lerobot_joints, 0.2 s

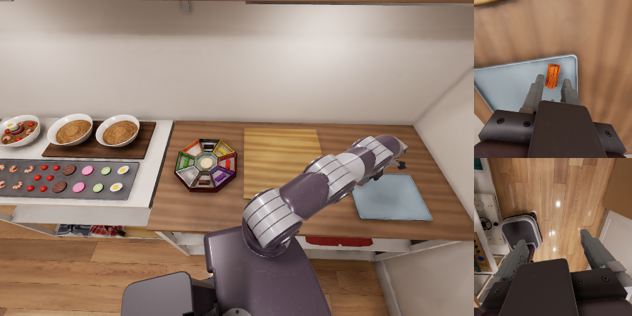R joints 39 28 9 99 0 44 -39, 381 -445 252, 0 0 -100, 0 -100 0, 94. L joints 19 80 7 38 0 54 128, 590 372 48, 1 0 -100, 55 84 1, 34. Torso joints 760. Base. Head 78 56. Camera -42 69 844, 11 55 -83, 98 -21 0
{"right_j1.pos": 38.8, "right_j2.pos": 27.9, "right_j3.pos": 9.2, "right_j4.pos": 99.4, "right_j5.pos": 0.0, "right_j6.pos": 43.5, "right_j7.pos": -38.8, "right_grip.pos": 100, "left_j1.pos": 19.2, "left_j2.pos": 80.3, "left_j3.pos": 7.4, "left_j4.pos": 37.7, "left_j5.pos": 0.0, "left_j6.pos": 54.1, "left_j7.pos": 127.8, "left_grip.pos": 36, "t1.pos": 759.6, "forward.pos": 0.0, "left.pos": 0.0, "turn_left.pos": 0.0, "pan.pos": 78.0, "tilt.pos": 56.0}

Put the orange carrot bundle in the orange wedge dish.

{"right_j1.pos": 38.8, "right_j2.pos": 27.9, "right_j3.pos": 9.2, "right_j4.pos": 99.4, "right_j5.pos": 0.0, "right_j6.pos": 43.5, "right_j7.pos": -38.9, "right_grip.pos": 100, "left_j1.pos": 19.0, "left_j2.pos": 83.7, "left_j3.pos": 6.7, "left_j4.pos": 35.5, "left_j5.pos": -0.1, "left_j6.pos": 53.5, "left_j7.pos": 129.6, "left_grip.pos": 33, "t1.pos": 759.6, "forward.pos": 0.0, "left.pos": 0.0, "turn_left.pos": 0.0, "pan.pos": 77.9, "tilt.pos": 56.0}
